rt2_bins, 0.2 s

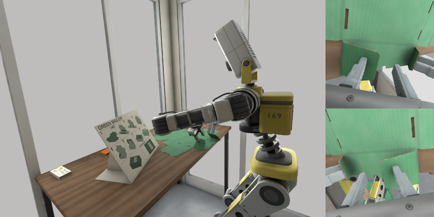R 305 -183 62, 8 53 -85, -12 -84 -53, 50. L 324 -56 63, -8 -53 -84, -12 -83 54, 50. Base. Camera -95 848 438, 62 -77 -17, -79 -61 -7

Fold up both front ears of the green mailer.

0 129 132 116 135 127 128 140 127 124 116 122 129 128 140 128 128 128
